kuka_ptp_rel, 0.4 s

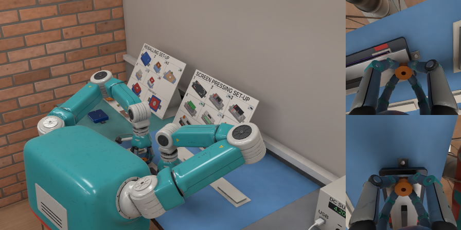R joints 113 57 -83 141 -72 74 163, 270 -138 53, -1 0 -100, -52 85 1, 26, tips 0 -20 122, 20 0 122, 0 20 122, -19 0 121. L joints 105 40 -73 124 -76 85 -151, 313 57 57, 0 -1 -100, -24 97 -1, 26, tips 0 20 122, 19 0 122, 0 -20 122, -20 0 122. Torso joints 291. Base. Camera -498 -955 938, 62 63 -47, 71 -71 -3

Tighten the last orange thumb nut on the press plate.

R: PTP_REL {A1 -1.70, A2 -0.51, A3 1.23, A4 -0.17, A5 -0.61, A6 1.21, A7 -21.02}
R: GRIP(32.1)
R: SET_thumb({thumb_x 0.0, thumb_y -13.2, thumb_z 4.6})
R: SET_index({index_x 14.9, index_y 1.0, index_z 5.6})
R: SET_middle({middle_x 1.0, middle_y 15.9, middle_z 5.5})
R: SET_ring({ring_x -13.9, ring_y 1.0, ring_z 4.3})
L: PTP_REL {A1 1.26, A2 0.47, A3 -1.57, A4 0.01, A5 0.51, A6 -1.52, A7 19.93}
L: GRIP(31.6)
L: SET_thumb({thumb_x 0.0, thumb_y 11.1, thumb_z 3.8})
L: SET_index({index_x 13.6, index_y -2.0, index_z 5.1})
L: SET_middle({middle_x 0.0, middle_y -15.5, middle_z 6.2})
L: SET_ring({ring_x -15.8, ring_y -2.0, ring_z 6.2})
SET_torso({t1 1.6})
